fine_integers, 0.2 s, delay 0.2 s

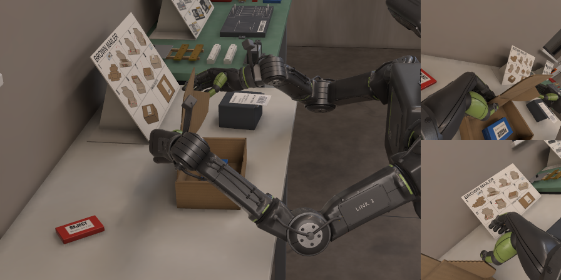R 607 -199 972, 77 50 -40, 56 -83 4, 57, tips 14 12 124, 21 84 126, 4 85 125, -13 85 122, -28 87 109. L 614 72 975, -22 -88 -41, -97 22 4, 2, tips 16 -30 123, 20 -46 124, 4 -48 125, -12 -53 120, -27 -49 109. Base. Camera 372 1540 1724, 10 -89 -45, -100 -9 -4
60684,-19915,97153,-22997,-7343,-15152,5701,1432,1244,12426,2112,8435,12555,418,8454,12541,-1268,8487,12173,-2769,8675,10893,61363,7231,97510,13259,-16211,8035,194,1564,-2983,12350,2024,-4586,12410,389,-4768,12510,-1204,-5307,11991,-2742,-4853,10937,0,0,0

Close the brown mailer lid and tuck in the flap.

59294,-16341,97067,-21816,-9189,-14370,6374,1610,623,12428,2105,8400,12530,422,8469,12544,-1268,8472,12184,-2774,8676,10892,61374,7303,97010,13302,-16205,7931,0,1619,-5858,11200,1883,-2998,11595,505,-3609,11837,-1204,-5294,11983,-2748,-4897,10935,17,15,1
